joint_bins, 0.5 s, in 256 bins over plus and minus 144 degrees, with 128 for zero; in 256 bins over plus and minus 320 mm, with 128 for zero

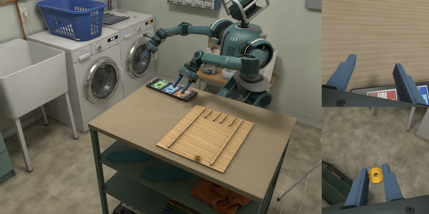R joints 72 58 -67 102 -127 72 49, 591 -312 80, 63 -6 -77, -9 -100 0, 22. L joints 108 49 -108 119 -122 76 98, 520 215 97, 62 14 -77, 34 -94 10, 60. Torso joints 308. Base. Camera 1042 1543 875, -25 -81 -53, -95 30 1

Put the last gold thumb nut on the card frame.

129 115 126 131 124 130 131 30 128 142 126 121 127 122 113 140 128 128 128 128
